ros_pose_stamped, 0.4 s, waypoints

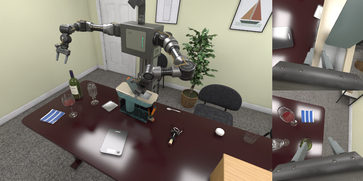R 578 -531 1190, 45 -8 -89, 43 -85 29, 70. L 408 227 1029, -2 -38 -93, -99 -10 6, 26. Base. Camera 1141 759 1722, -66 -48 -57, -60 80 2
right_pose: {position: {x: 0.5784, y: -0.5314, z: 1.1903}, orientation: {x: 0.939, y: 0.252, z: 0.211, w: 0.099}}
right_gripper: {position: 0.0700}
left_pose: {position: {x: 0.4078, y: 0.2268, z: 1.0295}, orientation: {x: 0.731, y: -0.655, z: 0.119, w: 0.151}}
left_gripper: {position: 0.0259}
base: {forward: 0.0000, left: 0.0000, turn_left: 0.000}

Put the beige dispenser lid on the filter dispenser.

right_pose: {position: {x: 0.5782, y: -0.5310, z: 1.1906}, orientation: {x: 0.939, y: 0.252, z: 0.211, w: 0.099}}
left_pose: {position: {x: 0.4066, y: 0.2263, z: 1.0231}, orientation: {x: 0.727, y: -0.662, z: 0.131, w: 0.123}}
left_gripper: {position: 0.0000}
